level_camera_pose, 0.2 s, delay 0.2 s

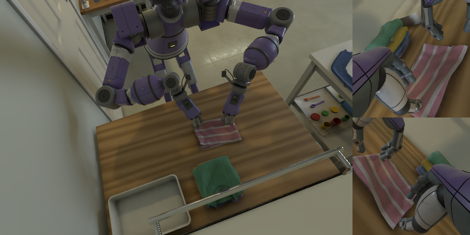R -5 799 439, 6 100 -7, 59 -9 -80, 39, tips 15 20 125, 21 74 125, 4 74 126, -12 75 121. L 144 802 448, -2 100 -5, 42 5 90, 33, tips 15 -23 124, 21 -71 126, 4 -71 125, -13 -72 122. Base. Camera 872, -10 86 50, 99 11 0
R499700360506600493559491420039t500500500i500500500m500500500r500500500 L536700362498600495542505590033t500500500i500500500m500500500r500500500 B500500500

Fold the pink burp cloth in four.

R502701361502600493535493407041t500499500i500501500m500501500 L537702365498600494528506596035t501501500i500499500m500499500r500499500
